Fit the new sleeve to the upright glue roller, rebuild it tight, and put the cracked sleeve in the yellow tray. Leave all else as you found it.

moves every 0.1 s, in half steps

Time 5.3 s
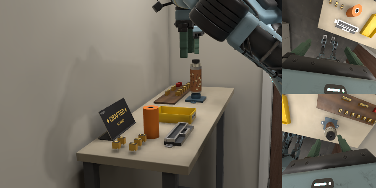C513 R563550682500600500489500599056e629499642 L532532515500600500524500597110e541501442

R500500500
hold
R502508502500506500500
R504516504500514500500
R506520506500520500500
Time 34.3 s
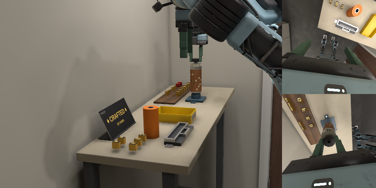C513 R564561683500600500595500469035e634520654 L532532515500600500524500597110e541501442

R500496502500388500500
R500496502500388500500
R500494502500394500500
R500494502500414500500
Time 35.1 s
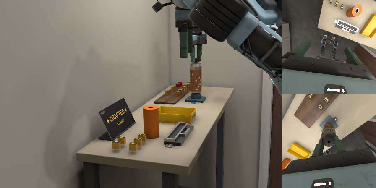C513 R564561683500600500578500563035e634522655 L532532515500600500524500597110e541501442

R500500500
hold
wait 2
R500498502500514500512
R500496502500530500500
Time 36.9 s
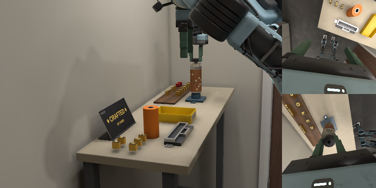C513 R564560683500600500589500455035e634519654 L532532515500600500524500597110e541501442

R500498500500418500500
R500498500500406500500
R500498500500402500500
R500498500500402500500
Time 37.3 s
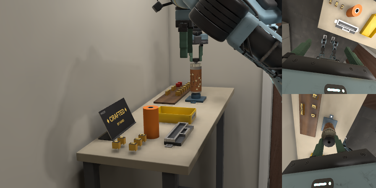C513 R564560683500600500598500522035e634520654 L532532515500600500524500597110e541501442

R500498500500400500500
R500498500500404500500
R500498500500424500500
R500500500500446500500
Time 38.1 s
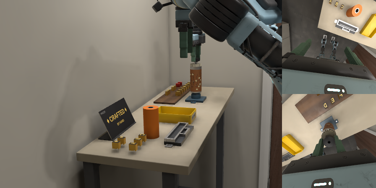C513 R564560683500600500561500580035e634521655 L532532515500600500524500597110e541501442

R500462496
R494458482500502500500
R486470462500506500500
R475488438500512500500
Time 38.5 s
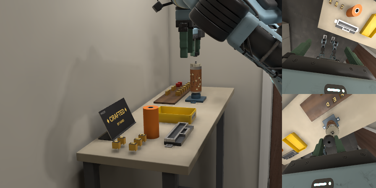C513 R562552678500600500563500578035e632518653 L532532515500600500524500597110e541501442

R467504418500514500500
R463514410500516500500
R465520408498518500500
R467534412498518500500
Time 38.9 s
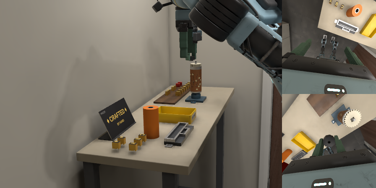C513 R554555659500600501572500569035e630515652 L532532515500600500524500597110e541501442

R469550420498520500500
R475570438498520500500
R484586456500520500500
R492598476500520500500
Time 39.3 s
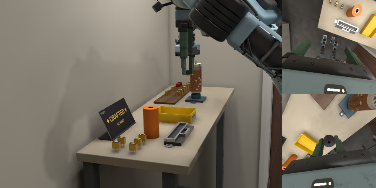C513 R549571647500600501582499558035e626516651 L532532515500600500524500597110e541501442

R498600492500518502500
R500600498498516502500
R500600500498516500500
R500594500500516500500
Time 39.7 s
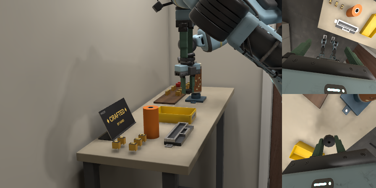C513 R549593646500600500588500547035e624522654 L532532515500600500524500597110e541501442

R500582500500514500500
R502564500500510500500
R502546500500506500500
R500532500e496516504
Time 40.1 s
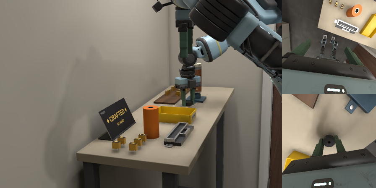C513 R549606646500600500591500541035e621526654 L532532515500600500524500597110e541501442

R500524500
hold
R500504500
hold
R500504500500500500500
R500500500
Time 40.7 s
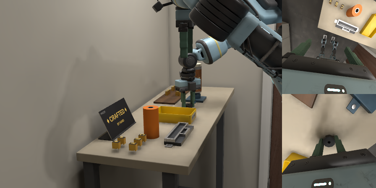C513 R549608646500600500591500541035e621527655 L532532515500600500524500597110e541501442

hold
hold
hold
R500500500500500500514
hold
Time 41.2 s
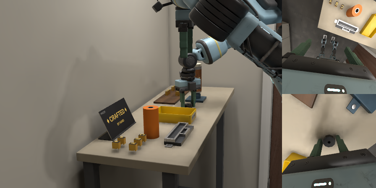C513 R549608646500600500591500541049e621527655 L532532515500600500524500597110e541501442

hold
hold
hold
R500484500500504500500
R500464500500508500500
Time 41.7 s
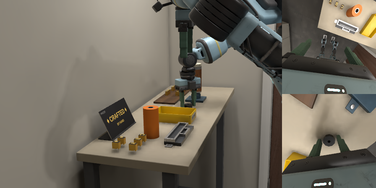C513 R549606646500600500592500539049e621527655 L532532515500600500524500597110e541501442

R498436500500512500500
R500416500500514500500
R500402500500518500500
R500398500500520500500
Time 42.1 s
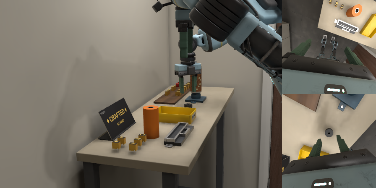C513 R549587646500600500596500528049e625522654 L532532515500600500524500597110e541501442

R498394502500520500500
R500396504500520500525
R506400516500520498500
R512406532500522498500
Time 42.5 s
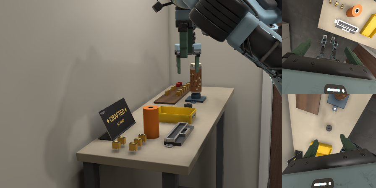C513 R550565649500600500599500513074e627515651 L532532515500600500524500597110e541501442

R521424556502524500500
R529448576502526500500
R535472590500524500500
R537490596500522500500
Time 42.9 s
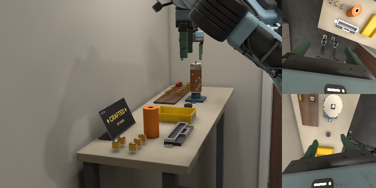C513 R557555665499600500600501495074e631514651 L532532515500600500524500597110e541501442

R537500592500518498500
R533502584502516498500
R527502566502514500500
R518502548502510500500
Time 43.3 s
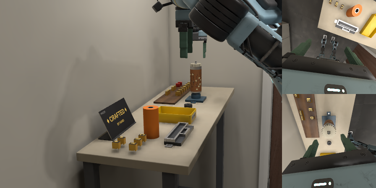C513 R564556681500600500599500483074e633517653 L532532515500600500524500597110e541501442

R508500526
R502500508
R500500500500500500500
hold
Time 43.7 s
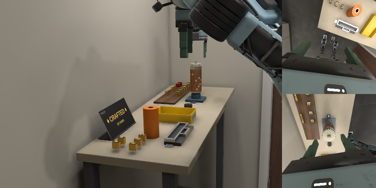C513 R564556683500600500598500482074e633517653 L532532515500600500524500597110e541501442

hold
R500514500
R498530498
R500544500
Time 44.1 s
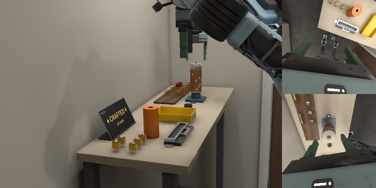C513 R564560683500600500598500482074e634518653 L532532515500600500524500597110e541501442

R500546500
R500542500
R500536500
R500522500
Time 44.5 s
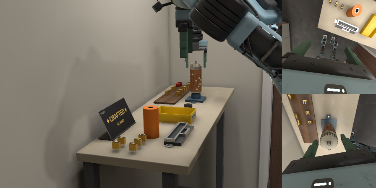C513 R564568683500600500598500482074e635522655 L532532515500600500524500597110e541501442

R500508500
hold
R500500500500500500470
hold
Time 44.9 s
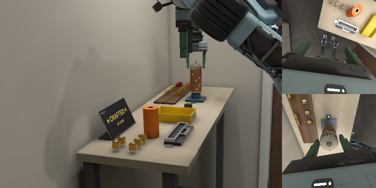C513 R564569683500600500598500482064e635523655 L532532515500600500524500597110e541501442

hold
hold
R500498500
R500484500
R500464500
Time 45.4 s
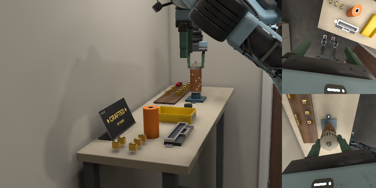C513 R564568683500600500598500482055e635522655 L532532515500600500524500597110e541501442

R500448498
R500440498
R502442492500502500500
R504450480500504500500
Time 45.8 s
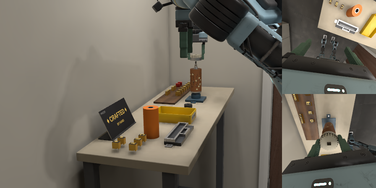C513 R565556683500600500598500482055e634517653 L532532515500600500524500597110e541501442

R510472456500508500500
R517492430500514500500
R523508410500518500500
R525514402500520500500
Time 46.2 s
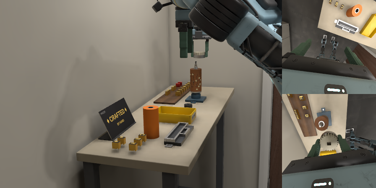C513 R567554669499600501596501473055e641518654 L532532515500600500524500597110e541501442

R525526402498524500500
R523542406498526500500
R519564424498526498500
R513584444498526498500
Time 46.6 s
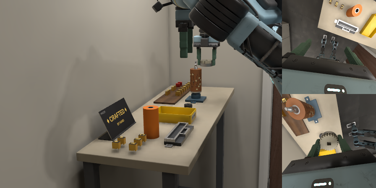C513 R572563650500600501590501456055e647526656 L532532515500600500524500597110e541501442

R508596468498524500500
R504602486498522500500
R502604494498522500500
R502604498500522500500
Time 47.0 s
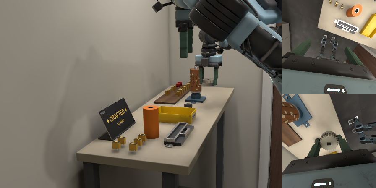C513 R573585645500600500581500441055e648537658 L532532515500600500524500597110e541501442

R502594500500518500500
R500582500500516500500
R500564500500514502500
R500546498500510500500
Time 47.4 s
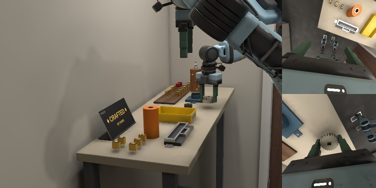C513 R573603645500600500573500431055e649542659 L532532515500600500524500597110e541501442

R500534498500504500500
R500524500
R500514500
hold
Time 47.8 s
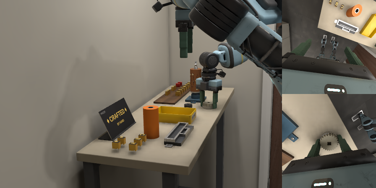C513 R573609645500600500571500430055e648542659 L532532515500600500524500597110e541501442

hold
hold
R500502500500500500514
hold
hold
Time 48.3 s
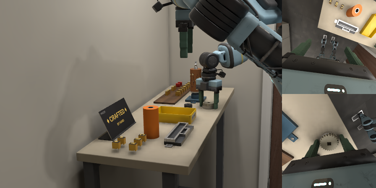C513 R573609645500600500571500430069e648542659 L532532515500600500524500597110e541501442

hold
R502492500
R500470500500496500500
R500444500500490500500
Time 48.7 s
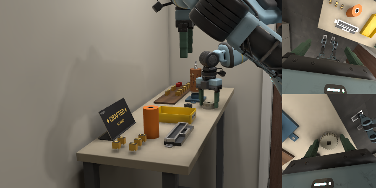C513 R573607645500600500572500431069e648542659 L532532515500600500524500597110e541501442

R500420500500486500500e506498500
R498404500500482500500
R500396500500482500500
R500392502500482500500
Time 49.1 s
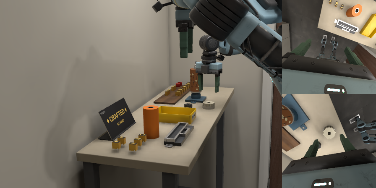C513 R573587645499600500580501440069e649539658 L532532515500600500524500597110e541501442

R498390502500480500500
R496394510500480498507
R492400530500478498500
R487414554500476500500
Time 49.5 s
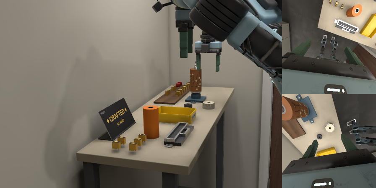C513 R572564648500600500588500453076e647526656 L532532515500600500524500597110e541501442

R481440578500476500500
R477466596502476500500
R473486604502478500500
R473502602500480500500
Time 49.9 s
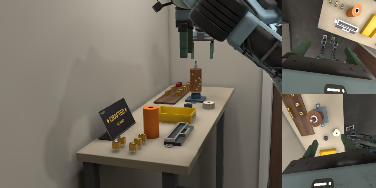C513 R568555667500600500595500469076e641519654 L532532515500600500524500597110e541501442

R477518594502482500500
R483528576502484502500
R490536544502488502500
R496534516502492500500
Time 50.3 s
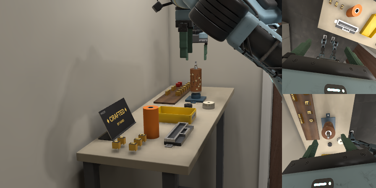C513 R564559683499600500598500481076e634518654 L532532515500600500524500597110e541501442

R500522504
hold
hold
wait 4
R500502500
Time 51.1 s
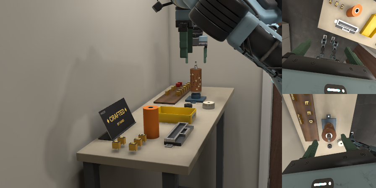C513 R564562683500600500598500482076e634519654 L532532515500600500524500597110e541501442

hold
hold
hold
R500516498
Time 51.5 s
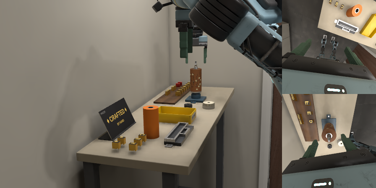C513 R564563683500600500598500482076e634520654 L532532515500600500524500597110e541501442

R500530498
R500540500
R500542502
R500542500
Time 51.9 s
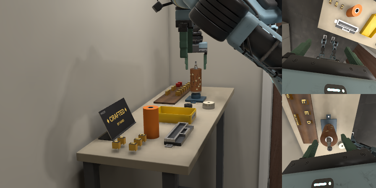C513 R564571683500600500598500482076e636523655 L532532515500600500524500597110e541501442

R500542500
R500536500
R500528500
R500516500
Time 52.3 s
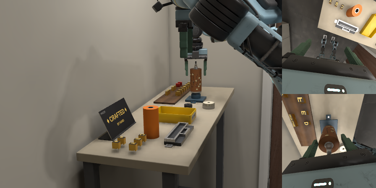C513 R564578683500600500598500482076e636526656 L532532515500600500524500597110e541501442

hold
hold
R500498500500500502468
hold
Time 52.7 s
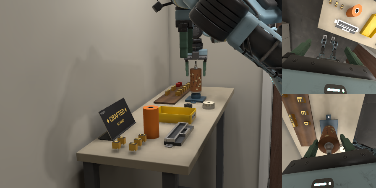C513 R564578683499600500598501482064e637526656 L532532515500600500524500597110e541501442

hold
hold
R500498500
R500486500
R500472500
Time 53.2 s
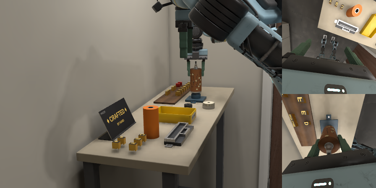C513 R564578683499600500598501482056e637526656 L532532515500600500524500597110e541501442

R500456500
R500438498
R498414498
R498396498502498502500
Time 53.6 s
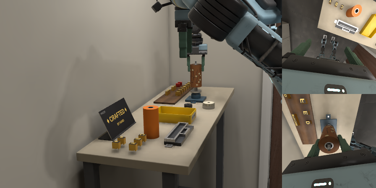C513 R564570683500600499598500482056e636524656 L532532515500600500524500597110e541501442

R498368498
R498366498
R498376498
R498392496
